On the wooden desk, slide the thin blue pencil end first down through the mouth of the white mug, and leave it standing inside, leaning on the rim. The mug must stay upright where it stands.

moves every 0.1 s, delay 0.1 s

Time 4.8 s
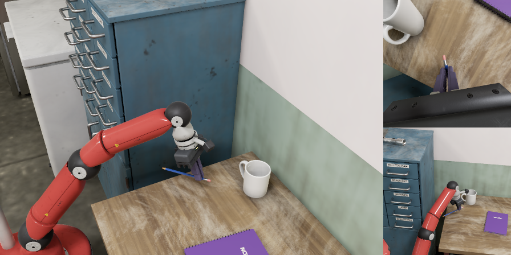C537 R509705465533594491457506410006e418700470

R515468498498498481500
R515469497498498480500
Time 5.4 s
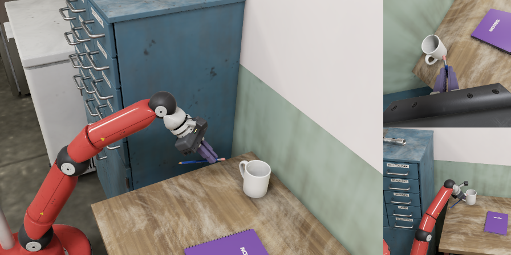C537 R520687463568572490466519408006e408694470

R519476496498499480500
R520477496498498480500
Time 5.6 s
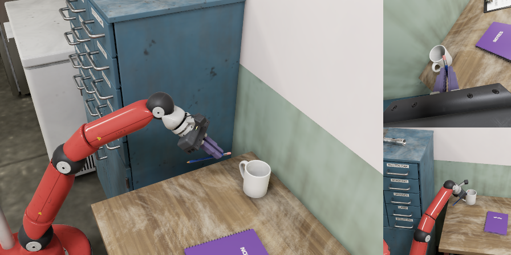C537 R524682462578561489469523408006e405693469

R520478497499498481500
R520480496499499481500
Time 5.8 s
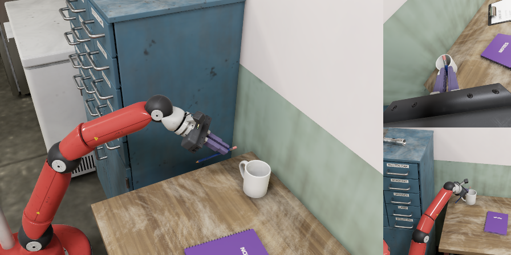C537 R528678462584553490473525407006e404692469

R520481496498499481500
R519482495498498481500
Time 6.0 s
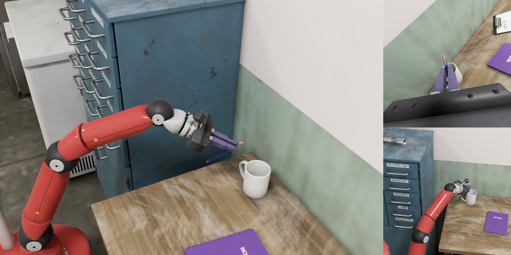C537 R533673461592537490479528406006e402691469

R519485495499498481500
R519485496499498481500
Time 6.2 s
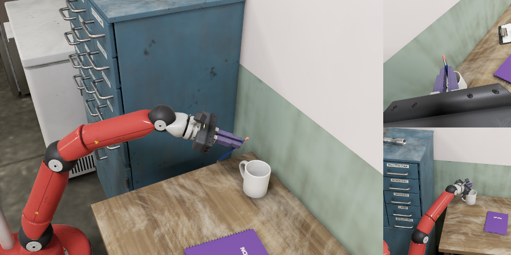C537 R538670460597524492484530406006e401691469

R519487497498499481500
R518488496498499481500
